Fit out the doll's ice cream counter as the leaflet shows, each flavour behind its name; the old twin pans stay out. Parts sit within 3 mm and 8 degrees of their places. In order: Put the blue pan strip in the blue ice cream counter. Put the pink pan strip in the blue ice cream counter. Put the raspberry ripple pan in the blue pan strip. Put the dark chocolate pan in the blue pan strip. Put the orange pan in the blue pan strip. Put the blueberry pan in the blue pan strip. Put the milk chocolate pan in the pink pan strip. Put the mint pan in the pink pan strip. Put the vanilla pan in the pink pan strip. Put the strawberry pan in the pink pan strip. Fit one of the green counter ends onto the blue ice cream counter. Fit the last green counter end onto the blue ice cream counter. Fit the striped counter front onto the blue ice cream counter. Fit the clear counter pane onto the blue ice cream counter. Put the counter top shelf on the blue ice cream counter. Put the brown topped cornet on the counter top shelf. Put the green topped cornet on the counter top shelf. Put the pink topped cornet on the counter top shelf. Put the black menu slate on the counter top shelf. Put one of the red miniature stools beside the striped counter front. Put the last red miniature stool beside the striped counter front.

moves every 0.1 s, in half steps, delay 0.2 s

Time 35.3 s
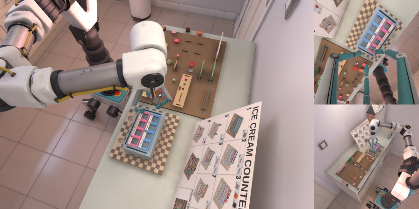C561 R488652338496600501405495530049t500476700i530517699m471517699e405589317

R530512649500494498500t500499500i497499500m503499500e582490528
R532514650500492498500t500502499i493496499m507496499e587488533
R530516649500492498500t500492502i503502502m496502502e591488540
R531516647e592486547
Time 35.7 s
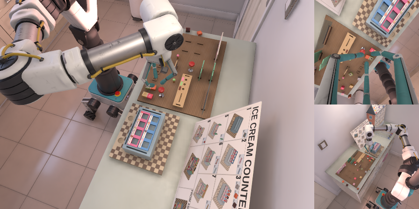C561 R494654363496600501404496527027t500483697i518511697m482510697e419587321

R531516647500494498500m497502502
R531516647500494498500
R532516650501492496500
R530516649501492496500
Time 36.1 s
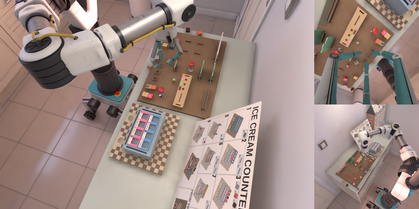C561 R501657392497600500403497522037t500475699i521512699m478512699e441583333

R531518647
R531520647500494498500e589502591
R531522647500494498500e587502601
R531526647500494498500e580504605
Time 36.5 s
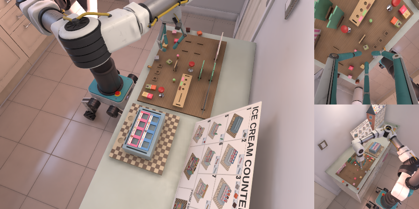C561 R506660415498600500402498519036t500475699i521512699m479512700e455583344

R529534645501494496500
R528542640
R524552623500496498500
R521558602500496498500
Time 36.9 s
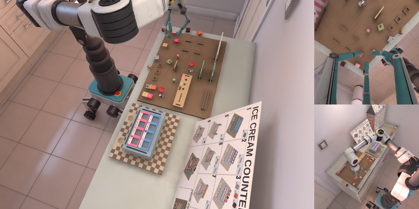C561 R513666443499600500401499515036t500475699i521512699m479512700e474585368

R513556565
R507544532
R500526510
hold
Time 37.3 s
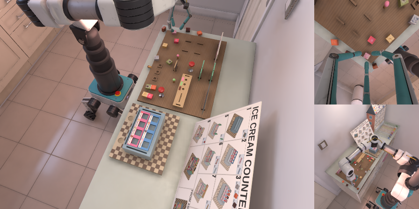C561 R516675459499600499401499513036t500475699i521512699m479512700e479589380

hold
hold
R500506502
R500512502
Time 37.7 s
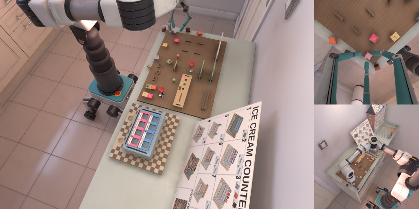C561 R516678460500600500401500513036t500475699i521512699m479512700e480591380

R500516502
R499514504
hold
hold
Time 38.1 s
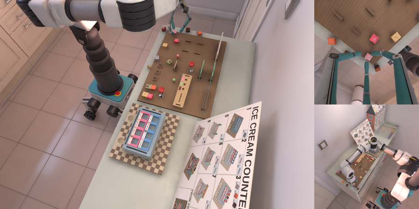C561 R516681460500600500401500513036t500475699i521512699m479512700e480592380

R500500502
hold
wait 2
Rt500502500i499499500m503498499
Rt500508500i494496500m505497499
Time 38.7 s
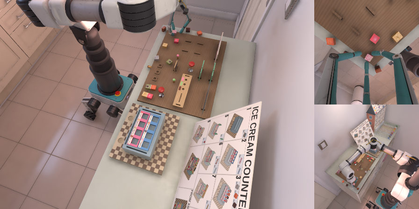C561 R516682460500600500401500513036t500475699i521512699m479512700e480593380

Rt500509500i492495500m504497500
Rt500504500i497498500m503498500
Rt500503500i497498500m503498500
Rt500503499i496498499m504498499
Rt500506498i491496497m508496497
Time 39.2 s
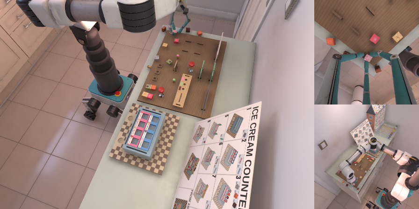C561 R516682460500600500401500513023t500483699i516508699m482510699e480593380

hold
Rt500504499i491496497m509496497
Rm509497498
hold
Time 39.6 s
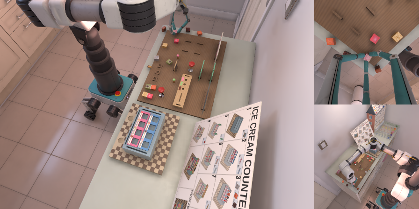C561 R517682460500600500401500513018t500488698i515506699m484507699e480593380

hold
R498486501500498500500i491498498
R497472495
R492452473500494500500
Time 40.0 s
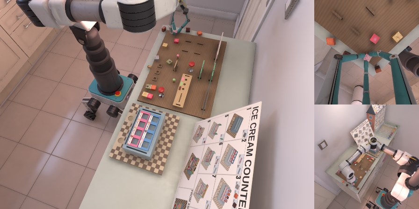C561 R516682460500600500401500513017t500488698i515506699m484507699e480593380

R486442447500488500500
R480440413500482500500
R476446387500478500500
R472456374500474502500
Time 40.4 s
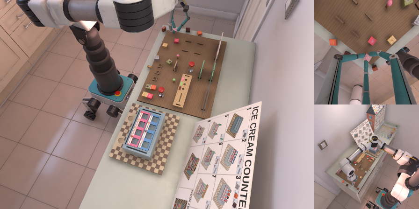C561 R515675456500600500400500509017t500488698i515506699m484507699e478589376

R471464370500472502500
R470470369498470501500
R471474370498468501500e420498403
R471478370498466501500e413496407
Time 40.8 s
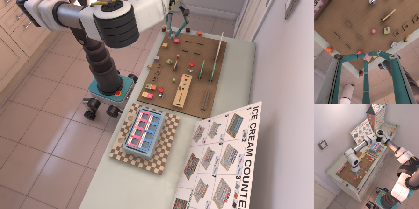C561 R510666432500600501400500492017t500488698i515506699m484507699e464586352

R471480372498464501500
R471480372498464501500
R471482372498462501500
R473482372500462502500
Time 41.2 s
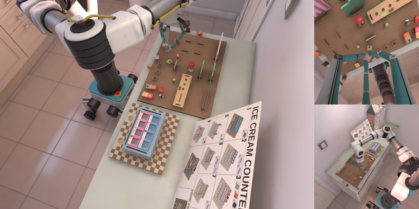C561 R505663408500600500404500471017t500488698i514506699m484507699e448586337

R471482372500462502500
R471482372498462501500
R471482372498462501500i490498497m510498497e406512453
R472482374498462500500e411508460
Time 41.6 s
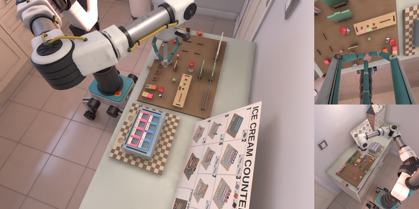C561 R501660388499600500412499453017t500488698i514506699m484507699e436588328

R472482374498462500500e412508465
R471482372498462501500e420510473
R471482370498464501500
R471482370500466502500
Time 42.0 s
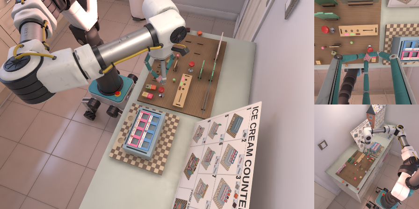C561 R496657362499600499427499432017t500489698i514506699m484507699e416590319

R471484370500466502500
R470488369498466501500
R470492367498468500500
R470498365498472500500e453512491
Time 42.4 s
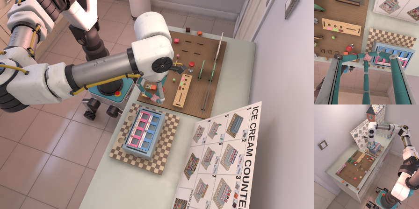C561 R491654338498600500443499418017t500489698i514506699m484507699e405593316

R470506367498474500500e461510493
R474520385498478501500i490499497e470510495
R479532409498482501500e480514497
R487538443498488501500
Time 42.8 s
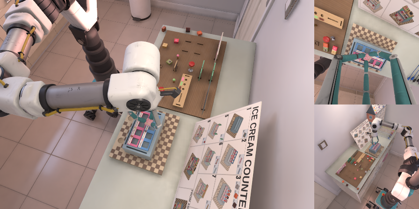C561 R486655317499600499457499410017t500489698i514506699m484507699e399594315

R494534472498494500500
R498522493
hold
hold
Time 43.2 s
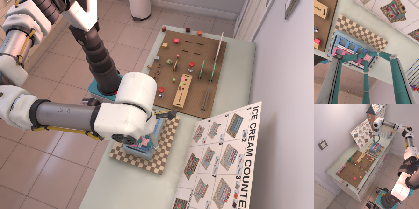C561 R483661304498600499465498407017t500489698i514507699m484507699e396596315

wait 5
Ri491498497
hold
Rt500501500i490498497
hold
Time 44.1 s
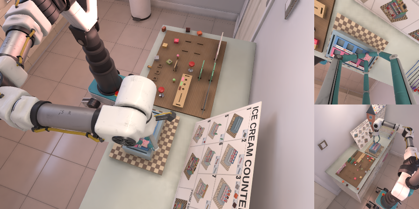C561 R483662304498600498465498407017t500489698i514507699m484507699e396597315

Rm510498497
hold
R497498503498498500500
R497500503498498501500
R497500503498498501500
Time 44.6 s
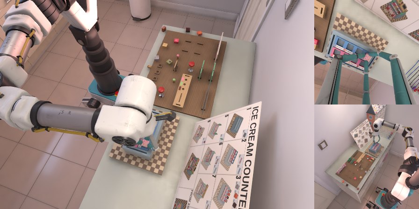C561 R483662304498600498465498407017t500489698i514507699m484507699e396597315

R499502504
R499504504
R499506504
R499506504
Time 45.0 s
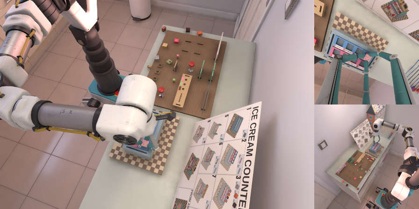C561 R483663304498600497466497406017t500489698i514507699m484507699e396597315

R499508504
hold
hold
Ri491498497
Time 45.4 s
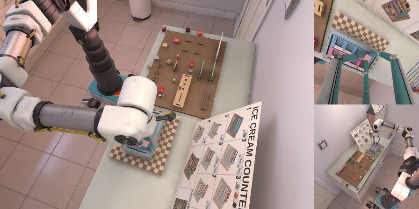C561 R483665304498600497466497406017t500489698i514507699m484507699e396598315

hold
hold
Ri495499499m505499499
Rt500499500i500500501m500500501
Ri501501500m499501500
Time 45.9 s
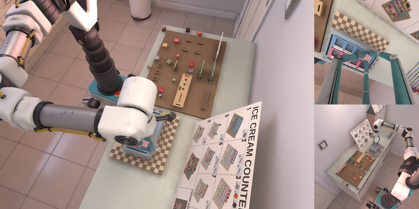C561 R483665304498600497466497406017t500489698i514507699m484507699e396598315

Rt500498500i501501500m499501500
Rt500497500i502501499m498501499
Rt500497500i503502500m498502500
Rt500492500i506504500m494504500
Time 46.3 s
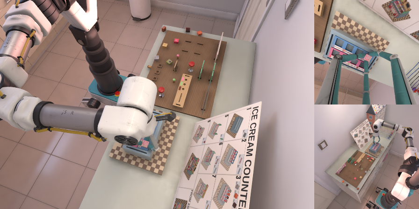C561 R483665304498600497466497406020t500487698i516507699m482508699e396598315

Rt500491501m496504500
Rt500491502i502503501m496504501
Rt500497501
hold
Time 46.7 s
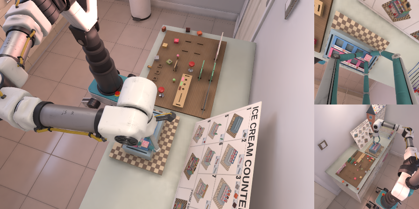C561 R483665304498600497466497406033t500479698i521511699m478511699e396598315

hold
hold
R498498501m499502500
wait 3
R499484504
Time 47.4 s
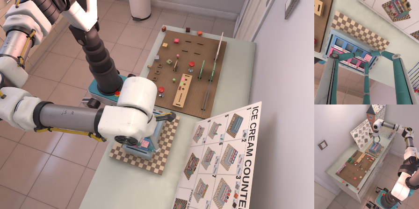C561 R483665304498600497466497406037t500476699i521512700m477514699e396598315

R502470511m500500501
R509456533m501499500
R518452562500498500500m503498500
R528458597500496500500
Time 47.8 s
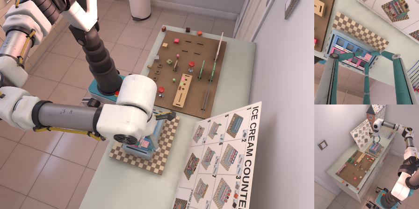C561 R483661305498600497465497406037t500476699i521512700m477514700e396597315

R536468624500496500500e540484505
R540482641500496500500e547482509
R541492646500496500500e557482510
R541500646502496500500
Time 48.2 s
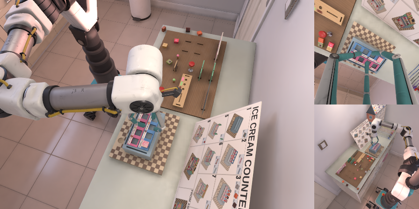C561 R489656324498600497468496405036t500476699i521512700m479512700e403593316

R541506646502494499500
R542508644502494499500
R541510646502494499500
R542512644502494499500e589490534
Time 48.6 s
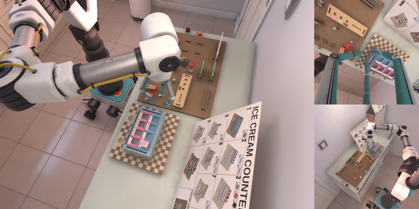C561 R497657350498600497471497404035t500476699i521512700m479512700e416591319

R542512644502494500500
R540510643502494499500
R539510645502494499500
R539512645502494499500
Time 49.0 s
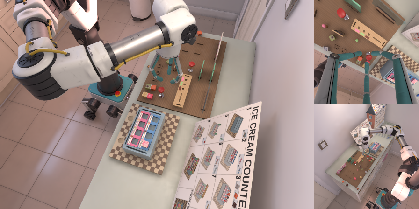C561 R505659375498600498474497403035t500476699i521512700m479512700e433589326

R542512644502494499500e595500566
R542512644502494499500e593498574
R540512643500494498500e592498581
R539512645500494498500e588504587
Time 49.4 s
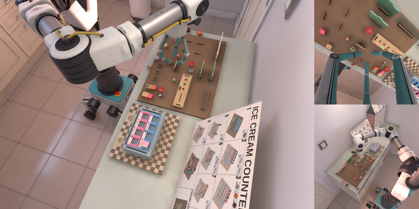C561 R513661400499600498478498403035t500476699i521512700m479512700e451589338

R540512643502494499500e584504594
R540512643502494499500
R540514643502494499500
R540518643500494498500
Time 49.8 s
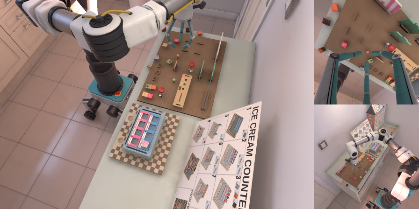C561 R519664421499600499481499402035t500476699i521512700m479512700e463589351

R540522641500494498500
R540530641
R539536637502496499500
R533548621
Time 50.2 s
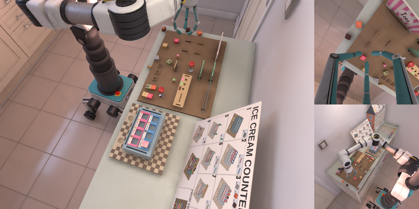C561 R528668449499600499485499401035t500476699i521512700m479512700e479591377

R526556597
R516554561501498496500
R509542531
R502524511
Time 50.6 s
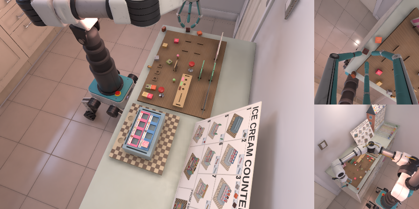C561 R533677467499600499486499401035t500476699i521512700m479512700e484598394

hold
hold
hold
hold
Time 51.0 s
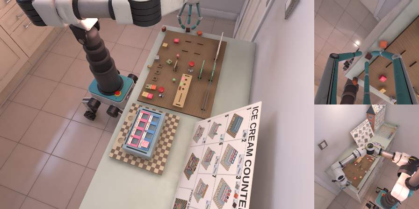C561 R534681469500600500486500401035t500476699i521512700m479512700e485599395

hold
hold
R498498500
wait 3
R498506501t500499500i501500500m499500500
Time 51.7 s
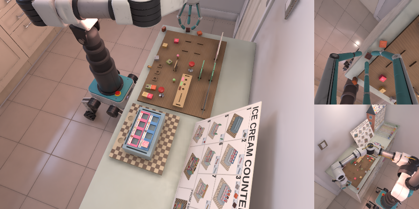C561 R533681468500600500486500401035t500476699i521512700m479512700e484599394

R498514501
R498518501
R500516502
hold
hold
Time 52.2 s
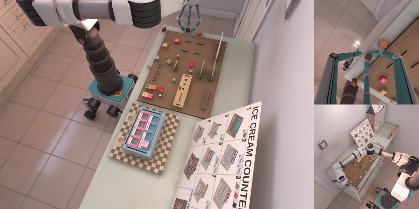C561 R533683468500600500486500401037t500475699i522512700m479512700e485601394

hold
Rt500503500i497499500m503498500
Rt500508500i495497500m504497500
Rt500505500m504497500
Rt500505500i495497500m505498500
Rt500503500i496498500m505498500
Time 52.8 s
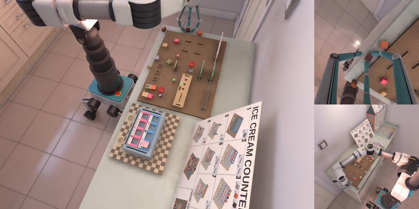C561 R533684468500600500486500401031t500479699i519511700m481511700e485601394

Rt500504499i495497498m505498498
Rt500505498i491496497m508496497
Rm508496497
Rt500503499i492497497
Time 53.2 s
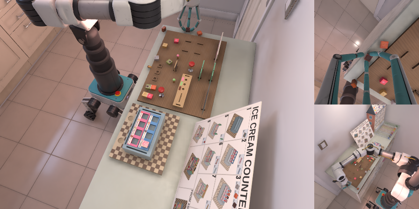C561 R533684468500600500486500401021t500485699i516508700m484508699e485601394

hold
hold
Ri492499498
hold
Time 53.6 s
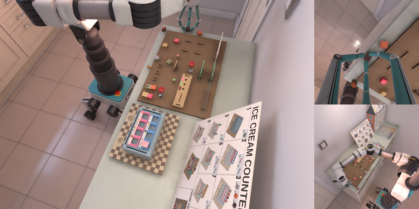C561 R533684468500600500486500401018t500488698i515506699m484507699e485601394

hold
R498486500
R497470495
R490450471
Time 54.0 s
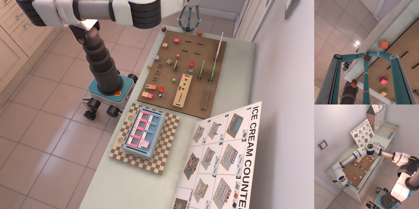C561 R533684468500600500486500401018t500488698i515506699m484507699e485601394

R481438442
R469438406500502502500
R461444380500504502500
R458454367500506502500
